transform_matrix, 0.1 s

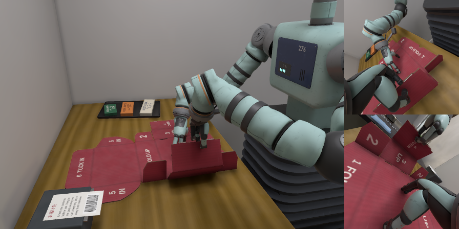R 447 -28 13, 2 2 -100, 47 88 3, 81, tips 13 -7 103, 18 86 105, 3 86 105. L 428 130 114, -2 23 -97, -10 97 23, 0, tips 14 -26 92, 17 -38 90, 5 -37 54. Base. Camera 620 701 481, -18 -90 -40, -98 19 0
right matrix: -0.884 0.467 0.022 0.447 0.467 0.884 0.021 -0.028 -0.010 0.029 -1.000 0.013; gripper: 0.081; thumb: 0.013 -0.007 0.103; index: 0.018 0.086 0.105; middle: 0.003 0.086 0.105
left matrix: -0.994 -0.104 -0.024 0.428 -0.107 0.968 0.228 0.130 0.000 0.229 -0.973 0.114; gripper: 0.000; thumb: 0.014 -0.026 0.092; index: 0.017 -0.038 0.090; middle: 0.005 -0.037 0.054
base: 0.000 0.000 0.000

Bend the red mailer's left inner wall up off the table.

right matrix: -0.886 0.463 0.013 0.448 0.463 0.886 0.019 -0.029 -0.003 0.022 -1.000 0.002; gripper: 0.066; thumb: 0.010 -0.003 0.103; middle: 0.004 0.086 0.106
left matrix: -0.994 -0.099 -0.042 0.431 -0.108 0.921 0.374 0.091 0.002 0.377 -0.926 0.120; thumb: 0.017 -0.045 0.080; index: 0.021 -0.023 0.076; middle: 0.005 -0.037 0.053
